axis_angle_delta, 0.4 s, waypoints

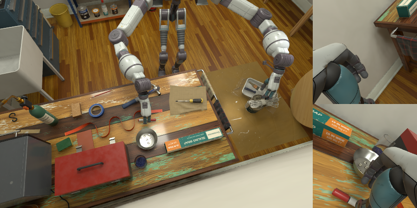R 987 -308 83, 4 -1 -100, 100 -5 4, 38, tips 21 29 153, 30 87 154, 6 88 154. L 868 552 121, 2 -1 -100, -98 21 -2, 50, tips 21 -23 153, 30 -93 154, 6 -93 155. Base. Camera 1440 -279 1192, -44 3 -90, 7 100 0

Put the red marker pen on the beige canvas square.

right position: 0.0 -0.9 -6.4; gripper: 3.8; thumb: 0.0 0.0 0.0; index: 0.1 0.0 0.0; middle: 0.0 0.0 0.0
left position: 0.0 0.0 0.0; thumb: 0.0 0.0 0.0; index: 0.0 0.1 0.0; middle: 0.0 0.1 0.0
base: 0.0 0.0 0.0
